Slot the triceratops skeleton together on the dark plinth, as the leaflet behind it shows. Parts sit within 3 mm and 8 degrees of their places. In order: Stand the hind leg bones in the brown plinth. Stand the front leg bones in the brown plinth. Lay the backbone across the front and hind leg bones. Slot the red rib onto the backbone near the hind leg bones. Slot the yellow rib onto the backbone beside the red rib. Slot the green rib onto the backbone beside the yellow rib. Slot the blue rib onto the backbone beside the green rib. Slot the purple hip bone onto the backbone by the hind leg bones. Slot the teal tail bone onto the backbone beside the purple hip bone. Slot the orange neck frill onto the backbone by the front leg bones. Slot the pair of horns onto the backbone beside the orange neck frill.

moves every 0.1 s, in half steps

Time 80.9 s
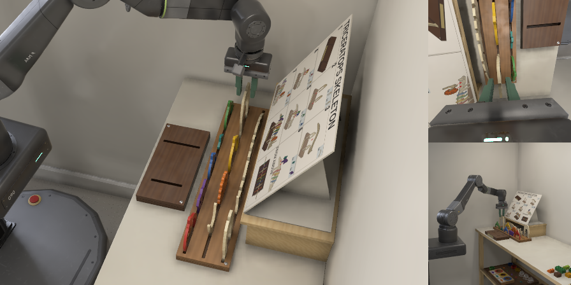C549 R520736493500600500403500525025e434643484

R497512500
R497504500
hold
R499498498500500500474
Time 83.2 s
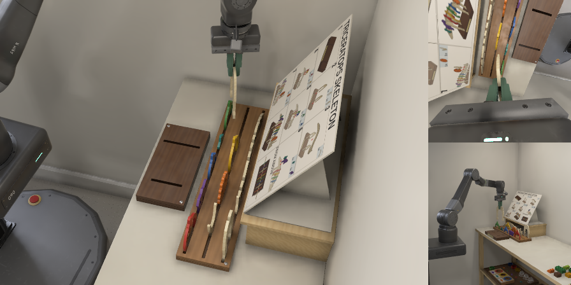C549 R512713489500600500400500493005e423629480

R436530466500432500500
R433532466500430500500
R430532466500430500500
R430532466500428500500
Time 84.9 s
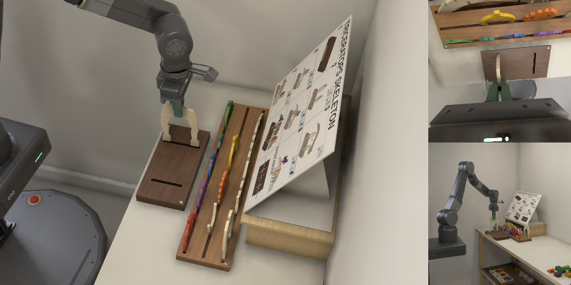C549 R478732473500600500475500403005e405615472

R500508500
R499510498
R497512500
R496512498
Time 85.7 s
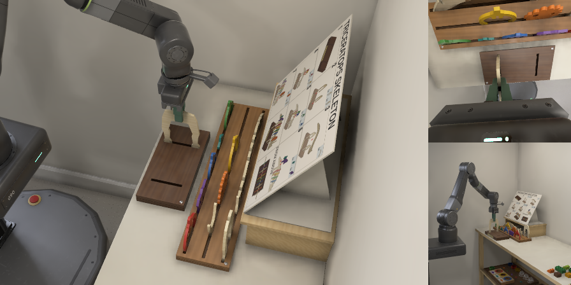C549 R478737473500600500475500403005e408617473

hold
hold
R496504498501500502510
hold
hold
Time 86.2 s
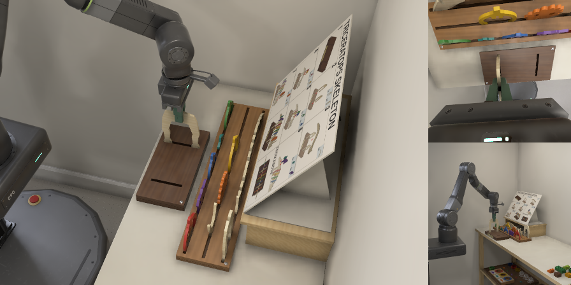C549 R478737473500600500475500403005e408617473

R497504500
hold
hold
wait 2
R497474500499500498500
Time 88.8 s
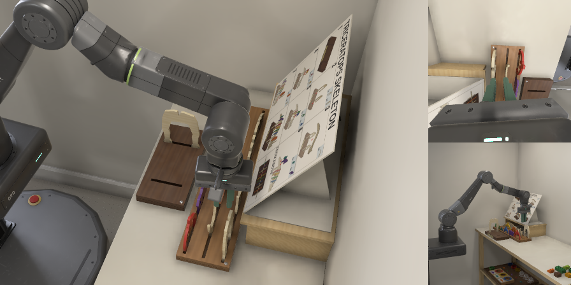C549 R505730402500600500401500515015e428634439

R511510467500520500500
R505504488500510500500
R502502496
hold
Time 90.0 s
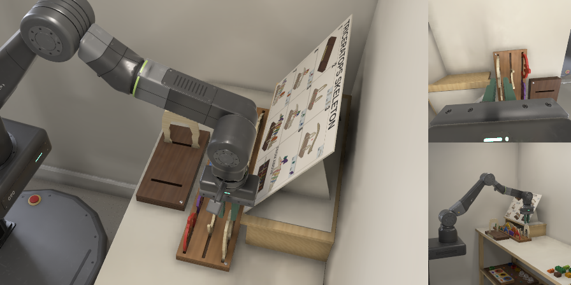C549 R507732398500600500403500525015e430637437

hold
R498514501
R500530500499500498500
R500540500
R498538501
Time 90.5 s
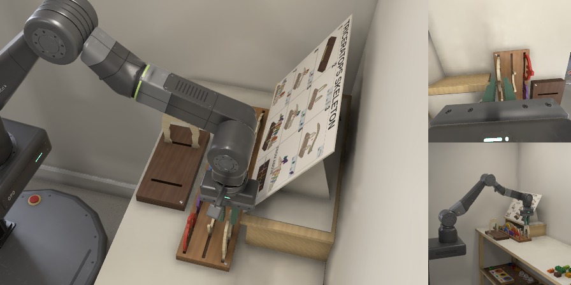C549 R507737398500600499403500525015e432639436

R498528501
R500516500
hold
hold
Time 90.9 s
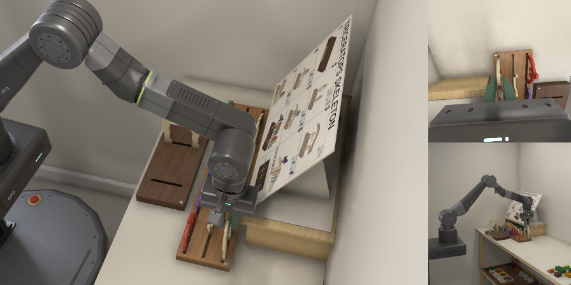C549 R507742398500600499403500525015e433641436

R500498500500500500484
hold
hold
R497498500
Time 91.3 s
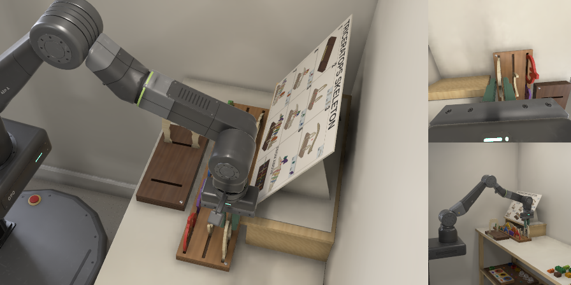C549 R507742398500600499403500525015e434641436

hold
hold
hold
hold
R498480501
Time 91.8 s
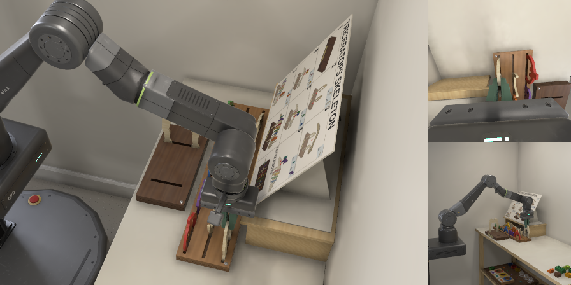C549 R507742398500600499403500525005e433641436

R497458500502500499500
R497432500
R497414500
R498406501
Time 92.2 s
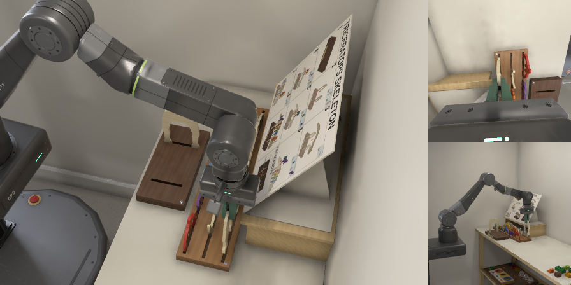C549 R507729398501600500403501525005e430636437

R497410503500498500500
R494428505500494500500
R488448511500488500500
R480470520500480500500
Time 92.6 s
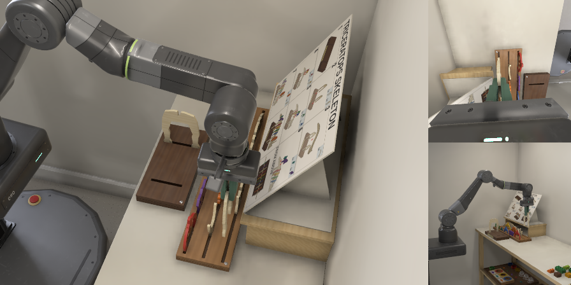C549 R506715399501600500403501522005e425631438

R473488529500472500500
R465506539498460501500
R457518548498450501500
R449526558501442502500
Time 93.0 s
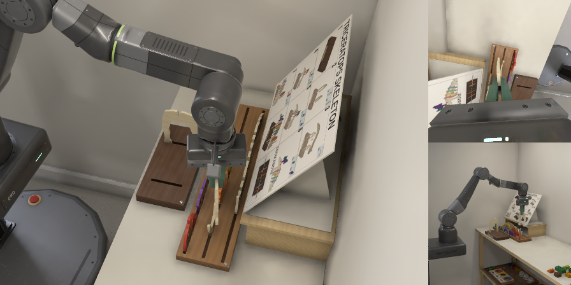C549 R501714405500600499400500498005e419625443

R442530564501436502500
R439532567500432500500
R439532567500430500500
R439532564500430500500
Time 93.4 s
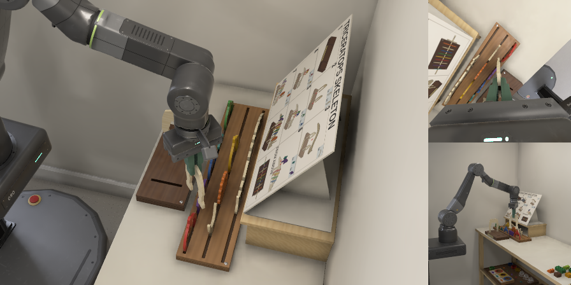C549 R489720419500600500412500452005e411618450

R439534564500430500500
R442532564500432500500
R443530563501436502500
R451528553501444502500
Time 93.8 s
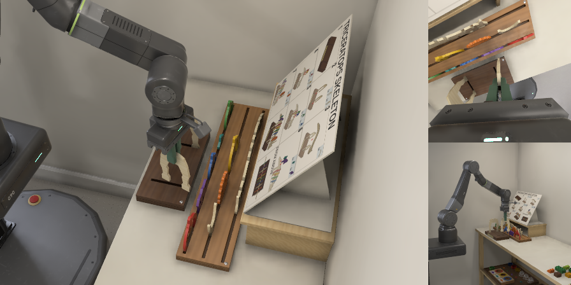C549 R477728433500600499447500415005e404613456

R461528540500456500500
R474528525500472500500
R485526513500484500500
R492516507
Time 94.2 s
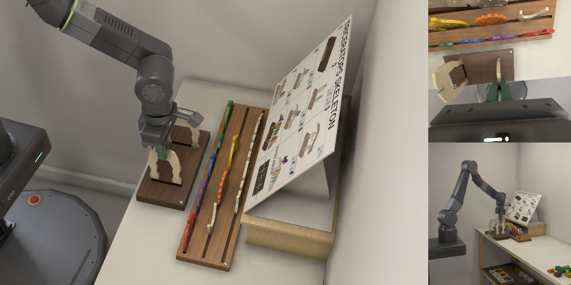C549 R470734441500600500474500403005e404613458

R497506503
hold
hold
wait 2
R499502498
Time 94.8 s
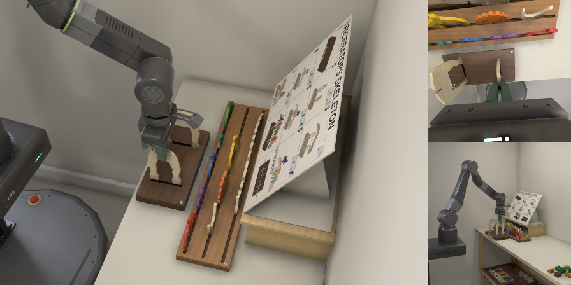C549 R469735441500600500475500403005e404613458

R497506497
R499510498
R497510500500500497500
R497512500
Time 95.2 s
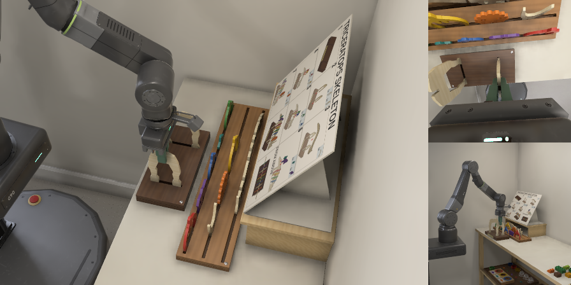C549 R469738441501600500475500403005e405614458

R497512500
R497514500
R497514500
R497512500
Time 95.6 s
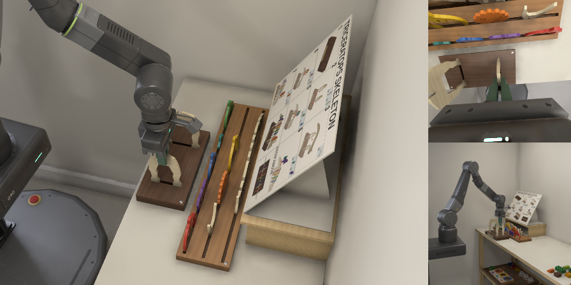C549 R469740441501600500475500403005e406615458

R497510500
hold
hold
R497504500500500500510
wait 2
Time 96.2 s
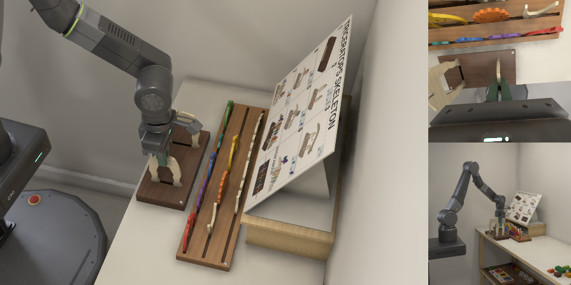C549 R469740441501600500475500403005e407615458

hold
hold
hold
hold
hold
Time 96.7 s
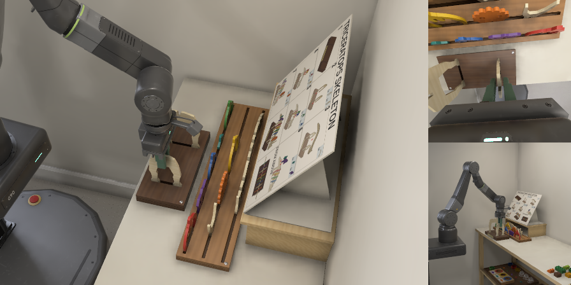C549 R469741441501600500475500403015e407615458

R497476500
R500452500
R501438502500502500500
R508442503500508500503
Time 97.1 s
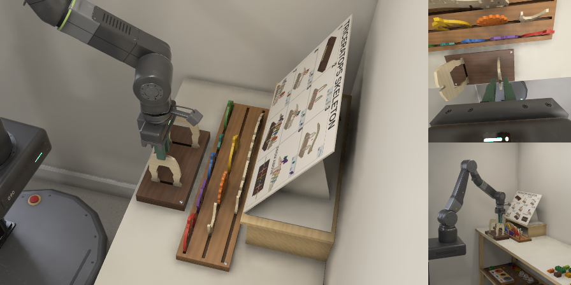C549 R470731441501600500473500404015e402612458

R518456508501518502500
R530470513503526500500
R541488517502536499500
R553502520502546499500
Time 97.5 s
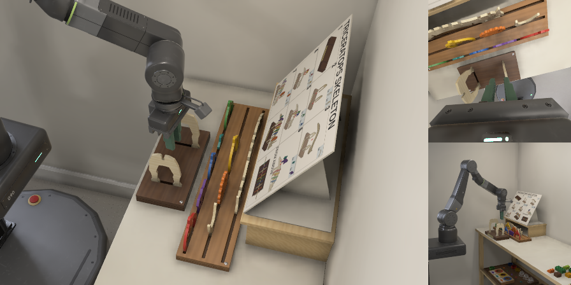C549 R476726443501600501457501410018e403612459

R566514524502558499500
R578522528502566499500
R583526531503570497500
R583524531503572497500
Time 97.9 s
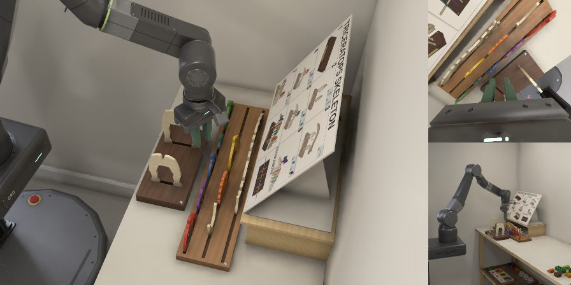C549 R495731450503600501417503444018e415620462

R582522529502572496500
R582524529502572496500
R582524529502572496500
R579524529502570496500
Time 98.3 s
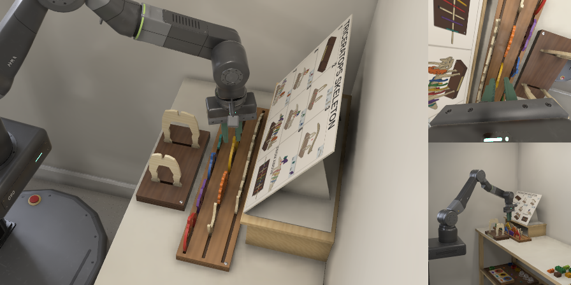C549 R512737456505600500400505494018e428631465

R565522526500558494500
R550522517499546496500
R532524509500530497500
R518526505502516499500
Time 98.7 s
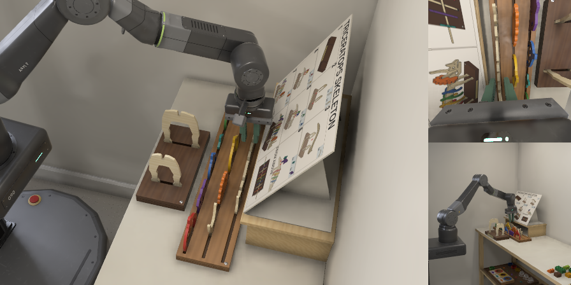C549 R522742460506600498403506524018e436641468

R504516502
hold
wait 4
R499498498
hold
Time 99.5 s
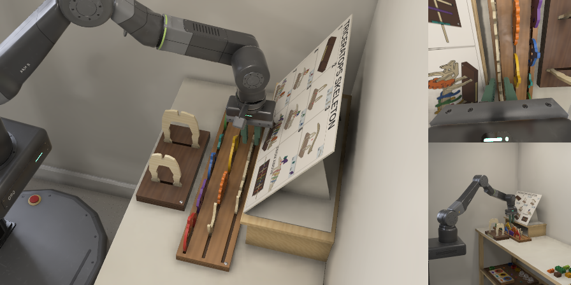C549 R523744460506600498403507525018e437642468

R497498497
hold
hold
hold
R500510500
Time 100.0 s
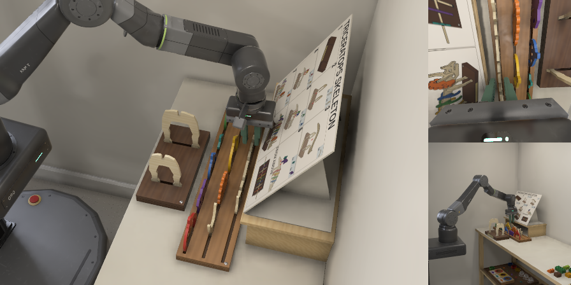C549 R523744460506600498403507525018e437642468

R500520500499502498500
R497526500
R497524500
R494520500
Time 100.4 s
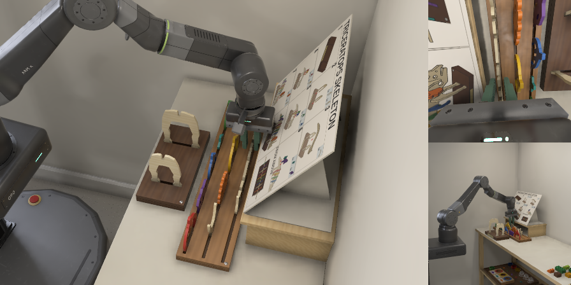C549 R523750460507600498404507526018e439644469

R494514500
R494504500
hold
hold
R497498500500500500481
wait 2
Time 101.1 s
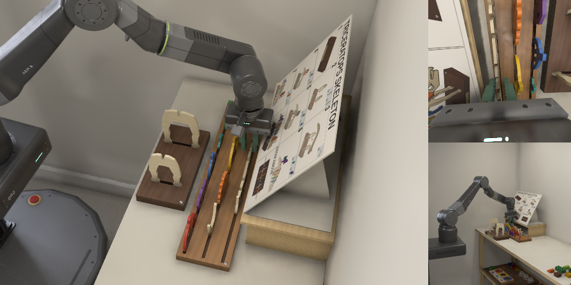C549 R522751460507600498404507525018e439644469

hold
hold
hold
hold
hold
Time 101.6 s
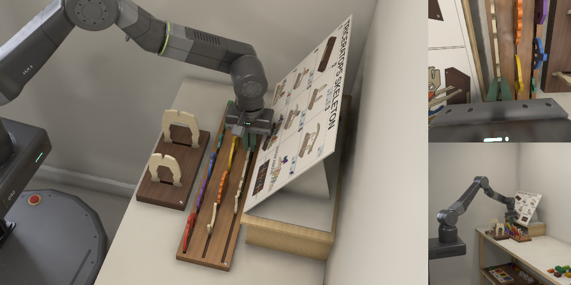C549 R523751460507600498404507525005e439645469

R494480500502500499500
R494460500
R494428500502500499500
R494406500
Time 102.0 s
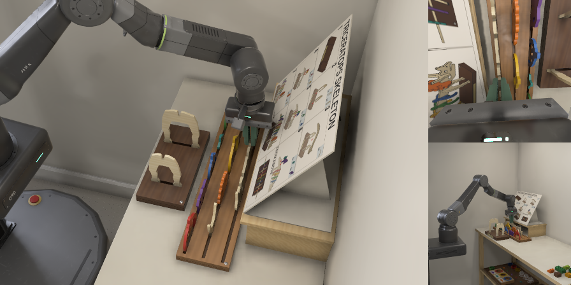C549 R522745460507600498403507525005e437641468

R492418499
R490442498
R475452496500500503500
R455458494
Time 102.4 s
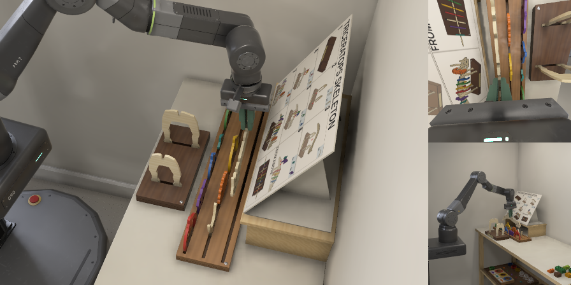C549 R518729460506600498403507525005e431634468

R432468493500500503500
R417474493501500504500
R403478492501500504500
R393480490501500504500
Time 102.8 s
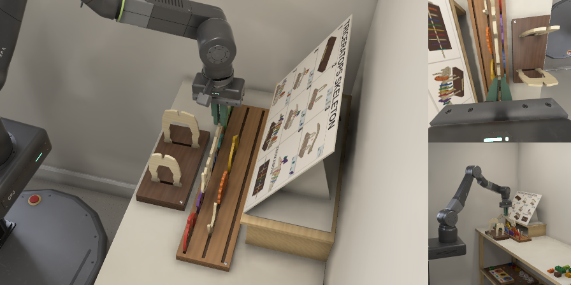C549 R500724458504600499403504525005e418623466

R389480491501500504500
R391482491501500504500
R406486492500500506500
R422494493500500506500
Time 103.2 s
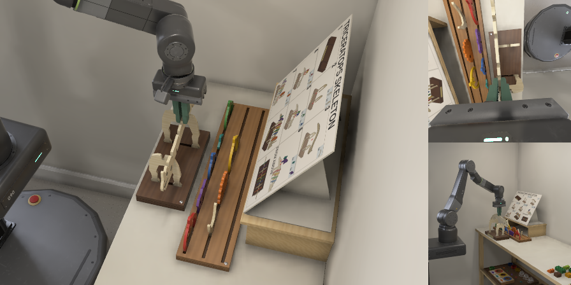C549 R479721457501600499403501525005e402612465

R448506495
R469514498501500502500
R486512499
hold
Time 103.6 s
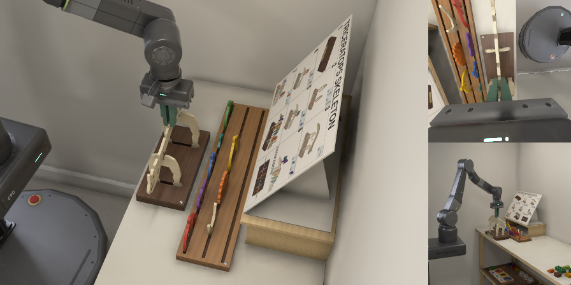C549 R473724457500600500403500525005e399611464

hold
hold
R500494497
R500492494499500498500
R500498497
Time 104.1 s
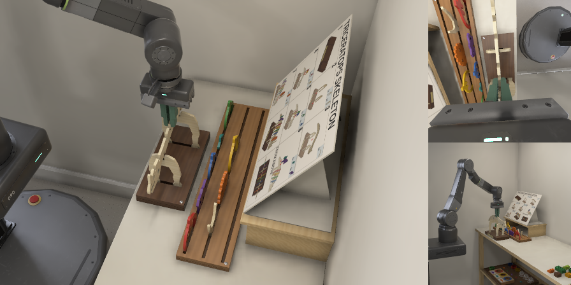C549 R474723456501600499403501525005e398610464

R499504498
R499508498
R499508498
R497508500
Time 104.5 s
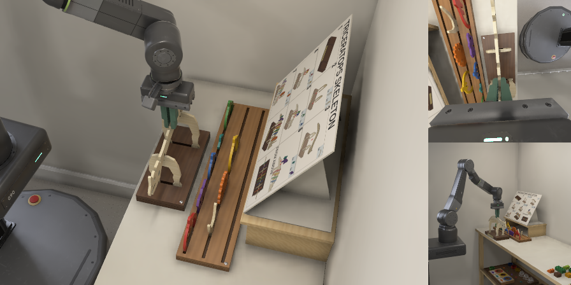C549 R474725456501600499403501525005e399611464

R497508500
R497510500
R497510500
R498510501
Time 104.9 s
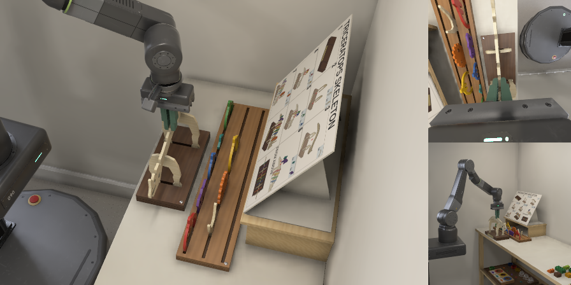C549 R474726456501600499403501525005e400611464

R497510503
R496512501
R496512498
hold
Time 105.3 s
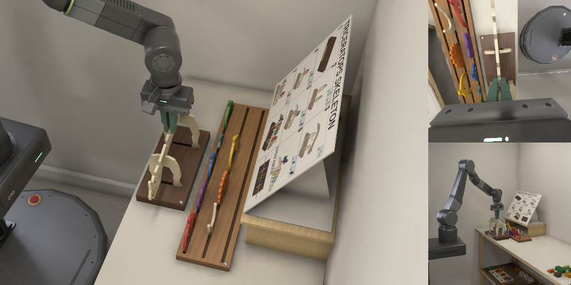C549 R473729456501600499403501525005e401612465

hold
hold
R500504500496500501500
R500510500494500502500
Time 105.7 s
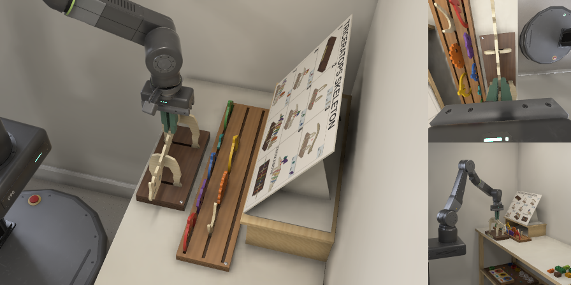C549 R473729456500600499403501525005e402612465

R498512501
R498514501498500501500
hold
hold
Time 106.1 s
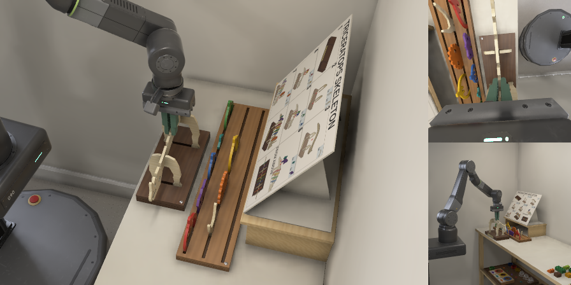C549 R474731456499600496403500525005e403613466

hold
R499504498501500502511
hold
hold
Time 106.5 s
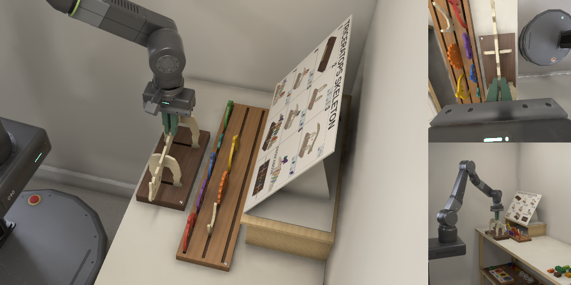C549 R474731456498600496403499525005e404613466

R499504498502500499500
hold
hold
R497498500
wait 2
